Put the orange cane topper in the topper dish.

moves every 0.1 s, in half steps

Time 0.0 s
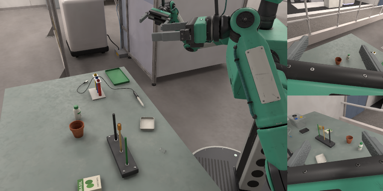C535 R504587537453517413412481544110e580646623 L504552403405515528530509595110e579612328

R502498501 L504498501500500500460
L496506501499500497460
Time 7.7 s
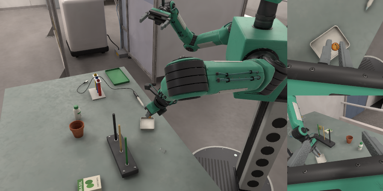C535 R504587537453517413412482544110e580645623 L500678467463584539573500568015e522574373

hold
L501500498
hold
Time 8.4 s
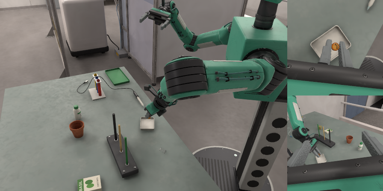C535 R504587537453517413412482544110e580645623 L499680467463584539573500568015e522574374

L492526499e482492532
L492532499e478490543
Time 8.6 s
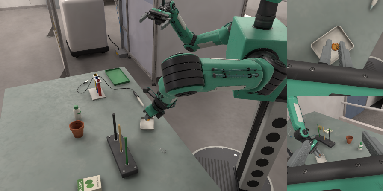C535 R504587537453517413412482544110e580645623 L499682467463584539573500568015e520573377

L496530501e479488548
L498526499e481490542
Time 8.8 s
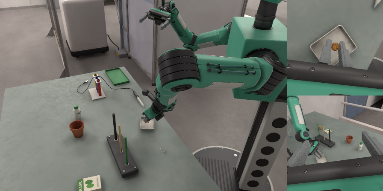C535 R504587537453517413412482544110e580646623 L498686467463584539573500568015e518572382

L501518498e486492533
L501510498e490494522
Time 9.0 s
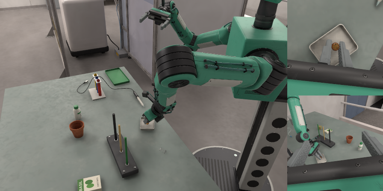C535 R504587537453517413412482544110e580645623 L498688467463584539573500568015e517571385

L501504498e495498513
Le498500506
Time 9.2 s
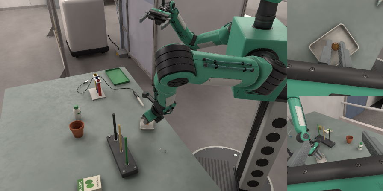C535 R504587537453517413412482544110e580645623 L497689467463584539573500568015e516571386

hold
hold
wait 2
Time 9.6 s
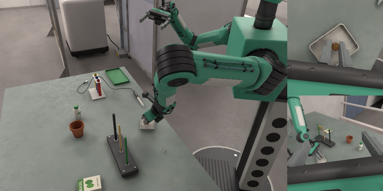C535 R504587537453517413412482544110e580645623 L497689467463584539573500568015e516571386

L504498501
hold
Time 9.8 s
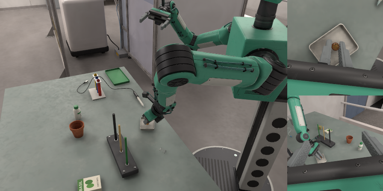C535 R504587537453517413412482544110e580645623 L498689467463584539573500568015e516571386

hold
hold
L501498498500500500521
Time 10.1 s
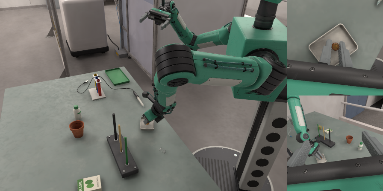C535 R504587537453517413412482544110e580645623 L498689467463584539573500568015e516571386

hold
hold
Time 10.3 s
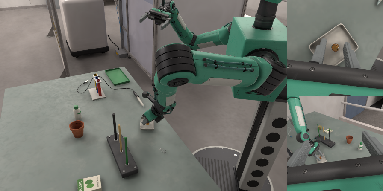C535 R504587537453517413412482544110e580645623 L498689467463585539573500568036e516571386

hold
L503492499
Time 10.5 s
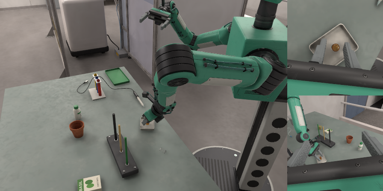C535 R504587537453517413412482544110e580645623 L498689467463585539573500568036e516571386

L505482498
L508464496e515480482
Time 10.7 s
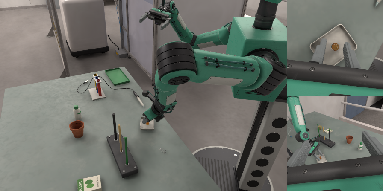C535 R504587537453517413412482544110e580645623 L498687467463585539573500568036e517569386

L509444493e527472467
L513430488e538460460
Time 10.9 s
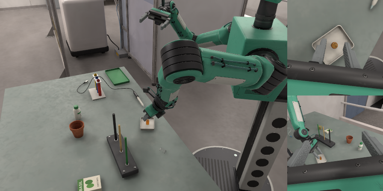C535 R504587537453517413412482544110e580645623 L499679466463584539573500568036e520566382

L516422485e545452457
L516420485e549454458
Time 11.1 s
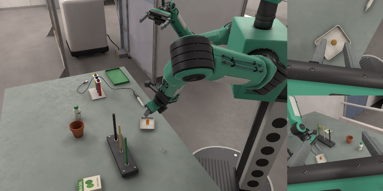C535 R504587537453517413412482544110e580645623 L500673464463584539573500568036e525561377

L516424485e550460456
L515440486e542468466
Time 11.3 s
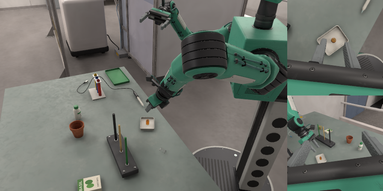C535 R504587537453517413412482544110e580645623 L502663462463584539573500568036e531557372

L512458490e531470485
L506476494e517476500
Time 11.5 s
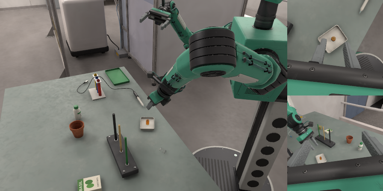C535 R504587537453517413412482544110e580646623 L503659461463584539573500568036e534554369

hold
hold
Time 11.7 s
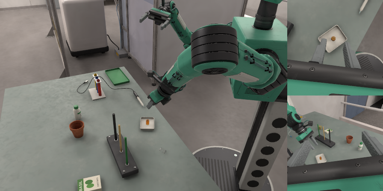C535 R504587537453517413412482544110e580646623 L503659461463584539573500568036e535552369

hold
hold
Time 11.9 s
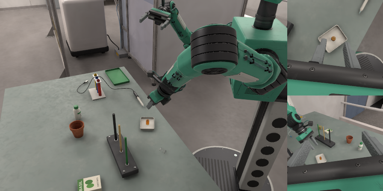C535 R504587537453517413412482544110e580646623 L503659461463584539573500568036e535553370

hold
hold
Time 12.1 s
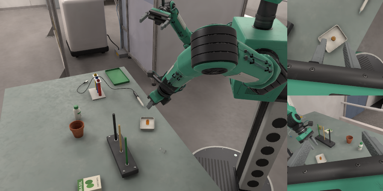C535 R504587537453517413412482544110e580646623 L503659461463584539573500568036e535553370

hold
hold
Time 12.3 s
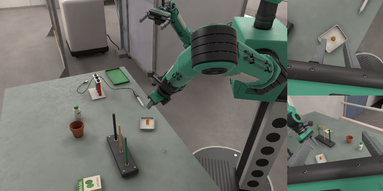C535 R504587537453517413412482544110e580646623 L503659461463584539573500568036e535553370

hold
hold
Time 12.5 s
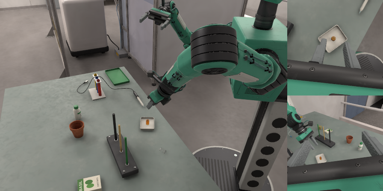C535 R504587537453517413412482544110e580646623 L503659461463584539573500568036e535553370

done
